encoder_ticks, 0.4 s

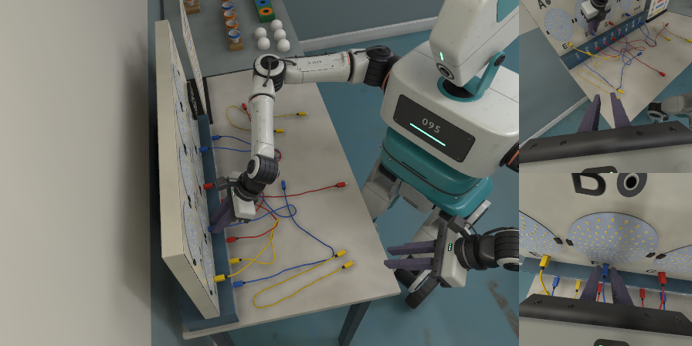R joints 98 36 -103 87 -119 77 86, 647 -269 146, 50 -29 -82, -50 -87 0, 24. L joints 128 72 -123 133 -74 41 -9, 405 130 221, 32 -63 -71, -89 -45 0, 24. Torso joints 343. Base. Camera 829 247 1087, -33 -49 -81, -76 65 -8
3160,2458,874,3037,696,2929,3027,24,3504,2872,649,3563,1211,2514,1946,24,343,0,0,2048

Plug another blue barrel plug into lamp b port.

3230,2665,892,3317,696,2894,2897,24,3453,2640,632,3585,1090,2462,2126,24,344,0,0,2048
